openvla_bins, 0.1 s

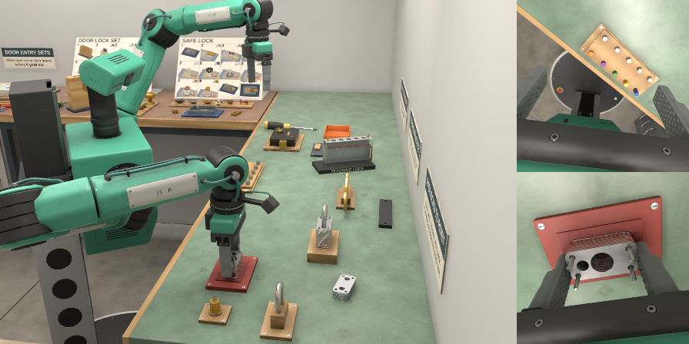R -57 186 1105, 2 93 37, -18 37 -91, 64. L 1 -265 1575, 2 93 38, 36 34 -87, 110. Base. Camera 615, -2 -93 -37

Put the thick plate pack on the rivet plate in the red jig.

128 129 129 128 128 128 176 128 128 128 128 128 128 255 128 128 128
